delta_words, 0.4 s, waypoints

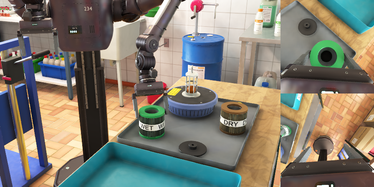R -380 309 1184, 0 100 0, -100 0 -9, 110. L 34 563 1167, 10 87 -49, -98 0 -21, 110. Base. Camera 660, -1 38 93, 100 2 0

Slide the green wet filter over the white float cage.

R right 0 tipaway 0 L down 4 tipaway 0 close 11 B500500500
